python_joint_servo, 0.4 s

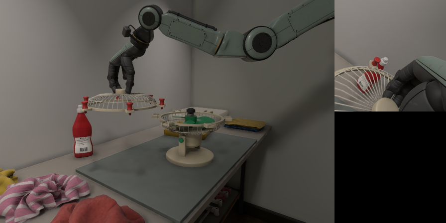R joints -15 51 59 -21 -79 33, 858 151 302, 2 -1 -100, 94 -33 2, 38, tips 19 27 148, 31 84 150, 7 84 149, -14 51 67. Torso joints 712. Base. Camera 482 812 347, 29 -94 -17, -96 -29 0
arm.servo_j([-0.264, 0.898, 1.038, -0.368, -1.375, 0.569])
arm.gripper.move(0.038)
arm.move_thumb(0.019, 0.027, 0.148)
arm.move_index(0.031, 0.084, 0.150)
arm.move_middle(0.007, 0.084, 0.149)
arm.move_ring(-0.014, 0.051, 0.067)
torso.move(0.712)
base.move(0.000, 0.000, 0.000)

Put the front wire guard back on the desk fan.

arm.servo_j([-0.229, 0.698, 1.440, -0.342, -1.560, 0.467])
arm.gripper.move(0.024)
arm.move_thumb(0.022, 0.057, 0.140)
arm.move_index(0.029, 0.066, 0.145)
arm.move_middle(0.007, 0.070, 0.145)
